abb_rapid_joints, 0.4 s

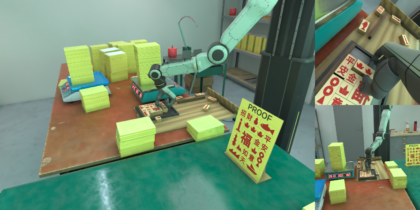R joints 44 29 49 -13 -94 150, 423 -414 809, 28 -12 -95, -94 19 -29, 13, tips 23 34 128, 23 78 130, 8 54 76, -13 52 67. Torso joints 789. Base. Camera 1111 613 1439, -48 -76 -44, -83 55 -4
MoveAbsJ [44.5,29.4,48.9,-13.0,-93.7,149.8], vmax, fine, tool0;
g_MoveTo 12.9;
Set_thumb [22.8,34.2,128.3];
Set_index [23.3,77.9,130.2];
Set_middle [8.3,54.4,76.0];
Set_ring [-13.4,52.2,67.1];
Set_torso [789.5];
Set_base [0.0,0.0,0.0];

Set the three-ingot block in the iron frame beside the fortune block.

MoveAbsJ [44.5,29.4,48.9,-13.1,-93.6,149.6], vmax, fine, tool0;
g_MoveTo 15.7;
Set_thumb [22.8,32.1,128.5];
Set_index [23.6,80.2,130.6];
Set_middle [8.3,53.8,76.2];
Set_ring [-13.4,51.5,67.4];
